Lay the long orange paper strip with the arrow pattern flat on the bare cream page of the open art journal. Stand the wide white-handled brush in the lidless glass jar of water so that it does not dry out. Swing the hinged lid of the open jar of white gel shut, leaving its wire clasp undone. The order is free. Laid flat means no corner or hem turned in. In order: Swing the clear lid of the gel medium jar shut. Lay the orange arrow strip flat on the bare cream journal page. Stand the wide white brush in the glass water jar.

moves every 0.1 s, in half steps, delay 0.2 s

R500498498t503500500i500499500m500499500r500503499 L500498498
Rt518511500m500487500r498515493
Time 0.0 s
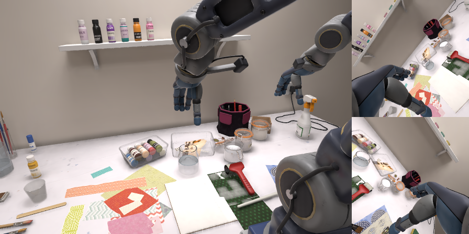C522 R587553412500600500477500597080t513490603i518589604m503590605r489590602e629472322 L507547370500600500523500403081t513510603i518411604m503411605r489410602e560478284

Rt518519501i500487503m500484501r498515493
Rt514533501i502484503m499488502r498514492
Rt507535497i503484503m499485499r498513491
Rt504537490i501484500m500485497r499510493
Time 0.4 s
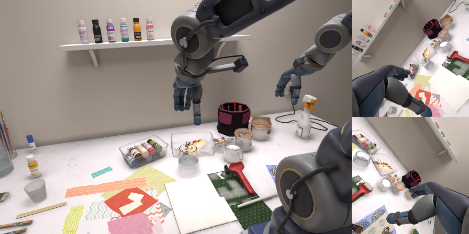C522 R587553412500600500477500597048t531514605i519575607m503574607r487607594e629472322 L507547370500600500523500403081t513510603i518411604m503411605r489410602e560478284

Rt502536484i500484499m501485497r499507495
Rt499532479i499484498m501486495r499504497
Rt497526477i499485497m501487496
Rt497516482i498485496m500488496r500501499
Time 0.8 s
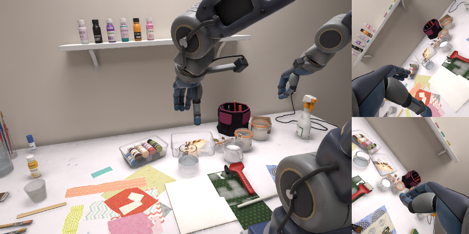C522 R587553412500600500477500597000t534553591i519558607m503557603r486616587e629472322 L507547370500600500523500403081t513510603i518411604m503411605r489410602e560478284

Ri498485494m500489496
Rt501503494i499487494m500490496
Rt507502494i499491495m501490496
Rt509503493i499494495m501493496
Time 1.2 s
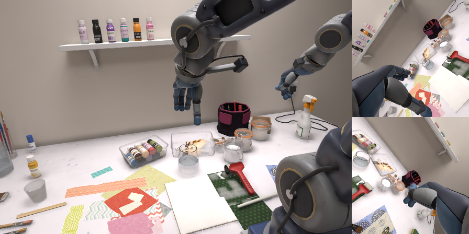C522 R587553412500600500477500597000t533570572i517537600m504541597r486617587e629472322 L507547370500600500523500403081t513510603i518411604m503411605r489410602e560478284

Rt509503492
Rt506503493i500497497m500498499
R501498496t504503493i500498496
Rt503503494
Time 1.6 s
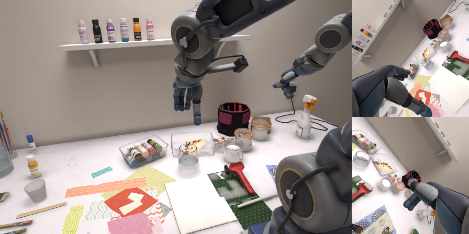C522 R587553412500600500477500597000t543573564i517533595m504535594r486617587e629472322 L507547370500600500523500403081t513510603i518411604m503411605r489410602e560478284

Ri500499498
hold
Rt500501499
R499502504
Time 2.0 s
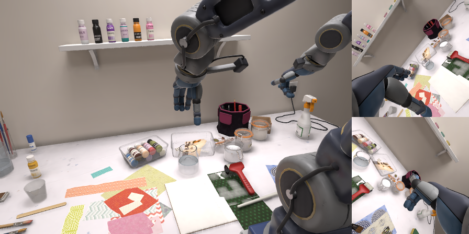C522 R587553412500600500477500597000t546576558i517531592m504535594r486617587e629472322 L507547370500600500523500403081t513510603i518411604m503411605r489410602e560478284

R493514521501506496500
R486530542500512492500
R478544560499516487500
R472552574499518485500
R471556580499520485500
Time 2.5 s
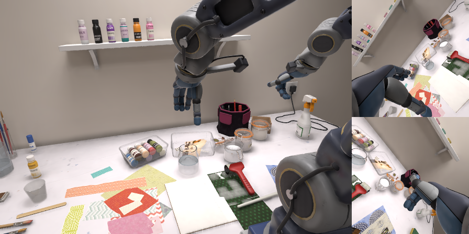C522 R584559420506600499484502599000t546576557i517531592m504535594r486617587e622471334 L507547370500600500523500403081t513510603i518411604m503411605r489410602e560478284

R471558580499522485500
R471558580500520484500
R471556580500520484500
R471556580499520485500
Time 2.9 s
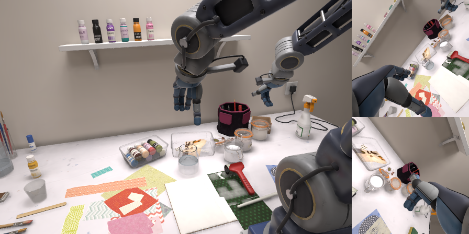C522 R579570436516599496498504600000t546576557i517531592m504535594r486617587e613476362 L507547370500600500523500403081t513510603i518411604m503411605r489410602e560478284

R471556580501520486500
R472556578502520484500
R472558578500520484500
R473558580499520485500
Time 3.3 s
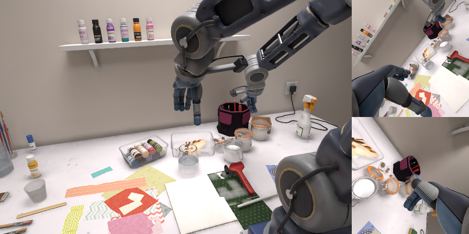C522 R572585455528596492516504599000t546577557i517531592m504535594r486617587e600489384 L507547370500600500523500403081t513510603i518411604m503411605r489410602e560478284

R473556580499520485500
R471556580500520484500
R472554576501518486500
R478542560501514488500
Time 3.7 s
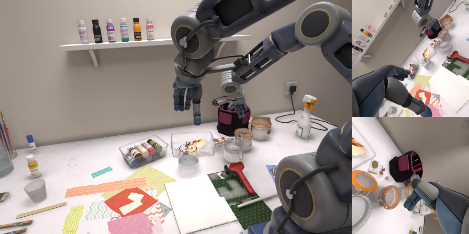C522 R566597473537592485531502595000t546577557i517531592m504535594r486617587e588511400 L507547370500600500523500403081t513510603i518411604m503411605r489410602e560478284

R486528542502510492500
R493514521501506496500
hold
hold
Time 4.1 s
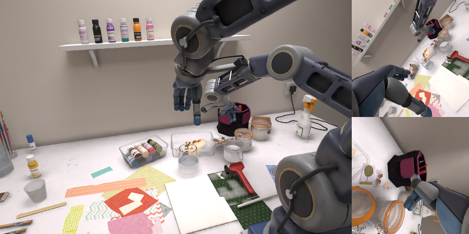C522 R563605482542589482539500592000t546577557i517531592m504535594r486617587e581529407 L507547370500600500523500403081t513510603i518411604m503411605r489410602e560478284

hold
R502524500502502500500
R503554505502506500500
R505574505500506500500
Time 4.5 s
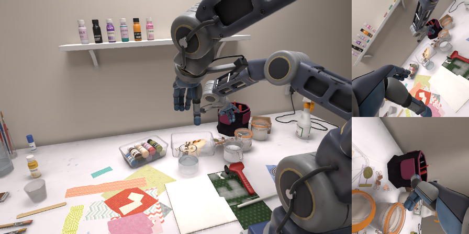C522 R563606483542589482540500592000t546577557i517531592m504535594r486617587e580530407 L507547370500600500523500403081t513510603i518411604m503411605r489410602e560478284

R505578503500506500500
R502580500
R500576500
R500558498
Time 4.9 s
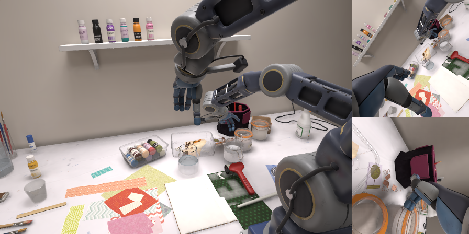C522 R563621484541589480544500590000t546576557i517531592m504535594r486617587e578544410 L507547370500600500523500403081t513510603i518411604m503411605r489410602e560478284

R499540496
R498524491
R498514489
R499510487
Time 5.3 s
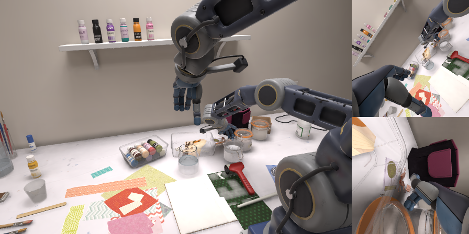C522 R563633483541589480544500590000t546577557i517531592m504535594r486617587e576551411 L507547370500600500523500403081t513510603i518411604m503411605r489410602e560478284

R499510487
R498506491
hold
R500498498
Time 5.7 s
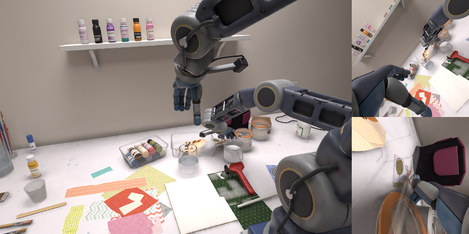C522 R563636481541589480544500590000t546577557i517531592m504535594r486617587e576551410 L507547370500600500523500403081t513510603i518411604m503411605r489410602e560478284

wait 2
R502500499
R500502498
R500502498
hold
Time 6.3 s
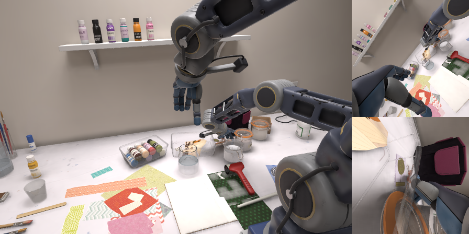C522 R562637481541589480544500590000t546577557i517531592m504535594r486617587e576551410 L507547370500600500523500403081t513510603i518411604m503411605r489410602e560478284

hold
R502502500
R502504500
R500504498
Ri500502502
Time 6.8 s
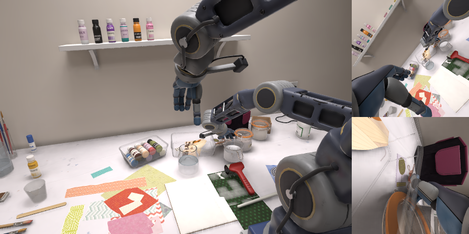C522 R563637481541589480544500590000t546576557i517529591m504535594r486617587e576552410 L507547370500600500523500403081t513510603i518411604m503411605r489410602e560478284

Ri500504504
Ri500505505
Ri501506506
R497502493i500508506
R495502486500498500500i501509506
R493502484
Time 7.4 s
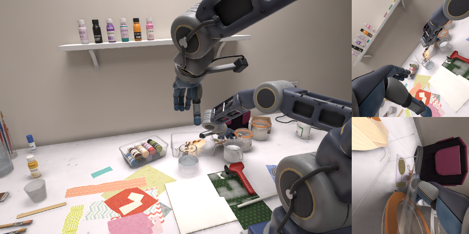C522 R562637481541589481544500590000t546577557i516530592m504535594r486617587e576551410 L507547370500600500523500403081t513510603i518411604m503411605r489410602e560478284

R493502484500498500500i501505503
R492504482498498500500i500499501
R492502482498496500500i499494497
R496498489501498502500i499491495
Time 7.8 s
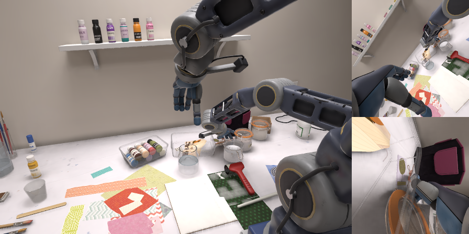C522 R561636479541589481542500591000t546577557i517535595m504535594r486617587e575549409 L507547370500600500523500403081t513510603i518411604m503411605r489410602e560478284

R500490500503500505500i500490493
R499484506503500507500i501492492
R499484506504500509500i502496495e513482505
R498484508506500510500i501503500e516480504
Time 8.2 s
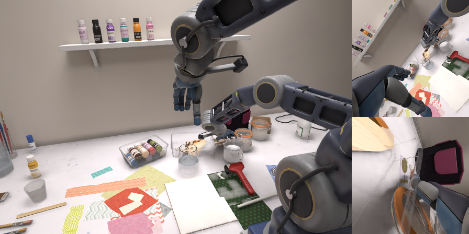C522 R560635479539591482541500591000t546577557i517525588m504535594r486617587e575546409 L507547370500600500523500403081t513510603i518411604m503411605r489410602e560478284

R498482510506500512500i499508505
R498482510505496514500i499509507
R498478510508494518500i501511508
R498474510509490523500i502509507
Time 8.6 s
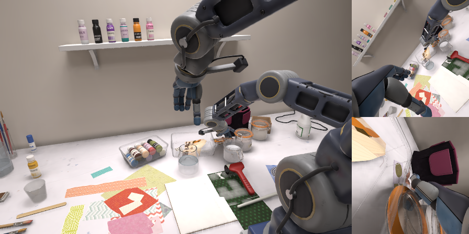C522 R559633480532594486541500591000t546576557i517530590m504535594r486617587e578541410 L507547370500600500523500403081t513510603i518411604m503411605r489410602e560478284

R497472512511486525500i501503504
R493472511509478523500i499494498
R492470508507472522500i498490494
R492470506504470519500i498488491m500500499
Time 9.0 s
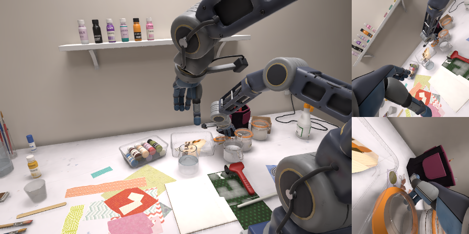C522 R557627484515599495530500595000t546577557i518538598m504535594r486617587e583530409 L507547370500600500523500403081t513510603i518411604m503411605r489410602e560478284

R493470504503468515500i499489491
R491472502503466513500i501490491
R493470503501466513500i502494493
R491466502500464508500i501500497m500500501
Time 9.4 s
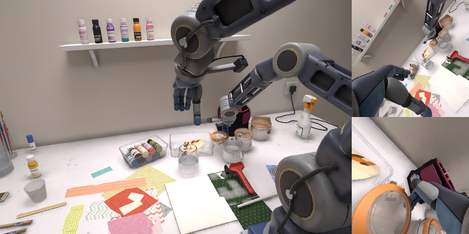C522 R555622485505600500510500600000t546577557i516527590m504535593r486617587e589521408 L507547370500600500523500403081t513510603i518411604m503411605r489410602e560478284

R490460500500464502500i500507503
R494460492500466500500i499509506
R497460487500470500500i500511509
R499464485500476500500
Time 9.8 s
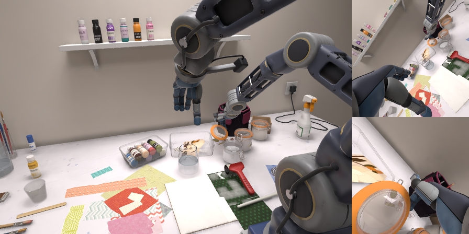C522 R553614485500600500480500598000t546577557i517530590m504535594r486617587e598516408 L507547370500600500523500403081t513510603i518411604m503411605r489410602e560478284

R501468486500482500500i500500502
R500482490500490502500i499495498
Ri499495497
R500498498
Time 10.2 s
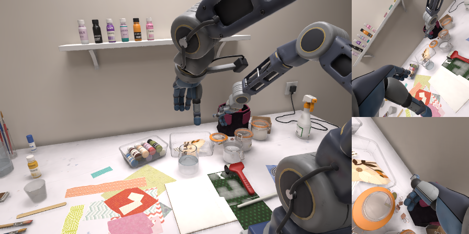C522 R553608483500600501467500594000t546576557i517535595m504535594r486617587e604512407 L507547370500600500523500403081t513510603i518411604m503411605r489410602e560478284

R502498499500500500500
R500500502i500499499
R489512512499504504500
R478524524498508508500
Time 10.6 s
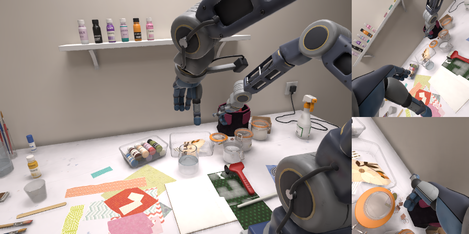C522 R553608483500600500466500594000t546576557i516531593m504535594r486617587e604512408 L507547370500600500523500403081t513510603i518411604m503411605r489410602e560478284

R470534532498508510500
R470538532498508510500
R478542524498506508500
R487546513499504504500e488546518
